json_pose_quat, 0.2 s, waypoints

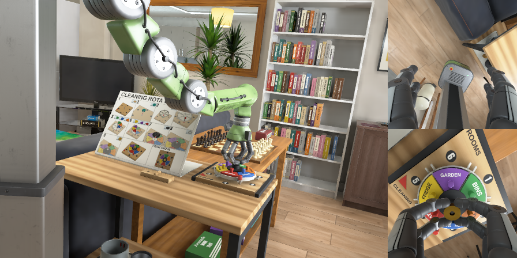R 462 -605 65, 0 0 -100, 48 -88 0, 5, tips 19 -11 131, 18 11 130, -18 10 130, -18 -9 130. L 409 221 190, 0 1 -100, 37 -93 0, 126, tips 18 74 147, 18 -74 147, -18 -74 147, -18 74 147. Base. Camera -670 -316 422, 97 -10 -20, -9 -99 9
{"right": {"position": [0.462, -0.605, 0.065], "rotation": [0.001, -0.969, -0.247, 0.001], "gripper": 0.005, "thumb": [0.019, -0.011, 0.131], "index": [0.018, 0.011, 0.130], "middle": [-0.018, 0.010, 0.130], "ring": [-0.018, -0.009, 0.130]}, "left": {"position": [0.409, 0.221, 0.190], "rotation": [0.003, -0.982, -0.189, -0.002], "gripper": 0.126, "thumb": [0.018, 0.074, 0.147], "index": [0.018, -0.074, 0.147], "middle": [-0.018, -0.074, 0.147], "ring": [-0.018, 0.074, 0.147]}, "base": [0.000, 0.000, 0.000]}

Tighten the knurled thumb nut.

{"right": {"rotation": [0.002, -0.958, -0.287, -0.001], "gripper": 0.008, "thumb": [0.019, -0.013, 0.131], "index": [0.018, 0.013, 0.130], "middle": [-0.018, 0.013, 0.130], "ring": [-0.018, -0.014, 0.131]}, "left": {"position": [0.409, 0.221, 0.191]}}
